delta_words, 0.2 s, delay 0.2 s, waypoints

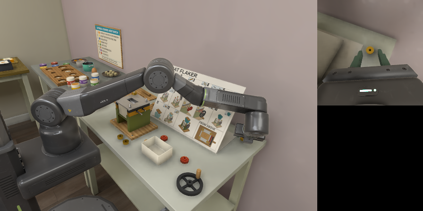R 400 531 723, 24 71 66, 94 0 -34, 46. Base. Camera 1431, 1 47 88, 100 -2 0

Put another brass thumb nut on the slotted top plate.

R right 6 down 20 away 19 B500500500
